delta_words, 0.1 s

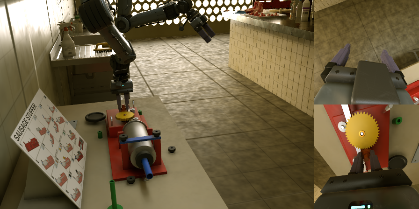R -173 535 1342, 0 100 0, -98 0 -19, 23. L 265 296 1679, 62 77 -15, -35 10 -93, 94. Base. Camera 643, -1 37 93, 100 4 0

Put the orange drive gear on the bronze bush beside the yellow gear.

R open 13 L right 0 B500500500
